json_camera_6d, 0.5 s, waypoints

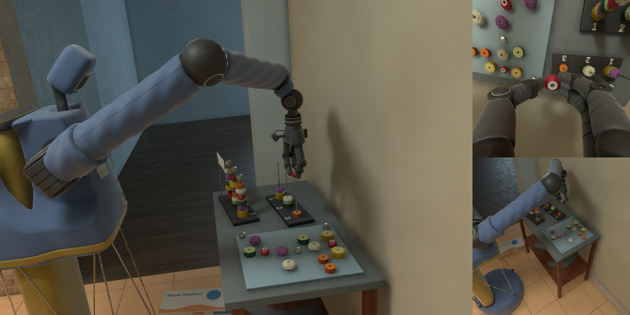R 220 50 1436, 9 95 29, -23 -27 94, 21, tips 0 -23 175, 15 21 178, -15 21 177. Base. Camera 736, -9 -95 -31
{"arm": {"position": [0.220, 0.050, 1.436], "rotation": [-0.968, 0.157, -0.198, -0.234, -0.265, 0.935], "gripper": 0.021, "thumb": [0.000, -0.023, 0.175], "index": [0.015, 0.021, 0.178], "middle": [-0.015, 0.021, 0.177]}, "base": [0.000, 0.000, 0.000]}

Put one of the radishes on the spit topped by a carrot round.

{"arm": {"position": [0.222, 0.040, 1.486], "rotation": [-0.966, 0.168, -0.195, -0.235, -0.269, 0.934], "gripper": 0.006, "thumb": [0.000, -0.016, 0.173], "index": [0.015, 0.016, 0.176], "middle": [-0.015, 0.016, 0.176]}, "base": [0.000, 0.000, 0.000]}
